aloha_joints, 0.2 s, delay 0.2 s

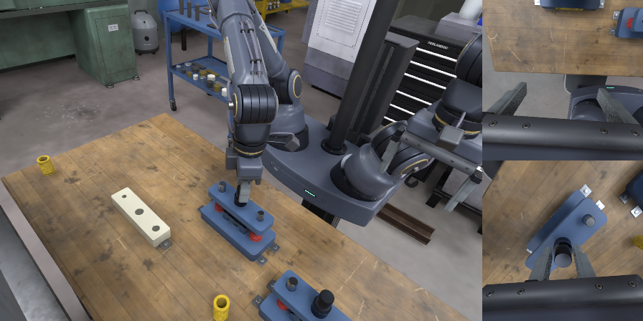R joints -15 40 28 91 -35 70 -84, 435 11 142, 1 1 -100, 63 78 1, 33. L joints -22 -14 -12 105 -23 92 10, 293 289 290, 0 0 -100, 0 -100 0, 110. Torso joints 536. Base. Camera 806 317 636, -58 -50 -64, -71 70 9
[-0.376, -0.242, -0.210, 1.839, -0.395, 1.601, 0.174, 1.00, -0.259, 0.700, 0.493, 1.589, -0.619, 1.223, -1.469, 0.30, 0.536, 0.000, 0.000, 0.000]

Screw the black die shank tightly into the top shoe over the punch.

[-0.376, -0.242, -0.210, 1.839, -0.395, 1.601, 0.175, 1.00, -0.197, 0.726, 0.588, 1.584, -0.675, 1.257, -1.904, 0.30, 0.536, 0.000, 0.000, 0.000]
